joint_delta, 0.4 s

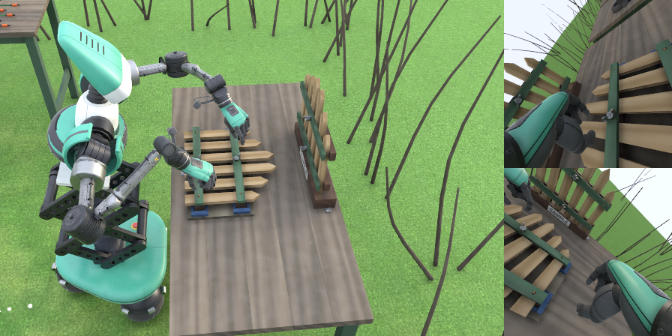R joints 155 95 -109 125 86 -87 30, 433 -359 199, 0 -1 -100, 100 0 0, 24, tips 15 19 125, 15 74 126, 6 43 74, -10 41 66, -21 39 60. L joints 99 25 -72 94 73 -66 10, 570 -62 136, 16 -2 -99, -55 83 -10, 16, tips 11 -29 122, 15 -77 125, 7 -43 74, -10 -40 66, -21 -39 59. Torso joints 173. Base. Camera 452 -1495 1405, 9 71 -70, 99 -10 2

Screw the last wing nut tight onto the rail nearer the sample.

R499500499501499501501499t500500500i500500500m500500500r500500500l500500499 L463735532753410576488512t504511502m500500500r500500500l500500500 T501 B500500500
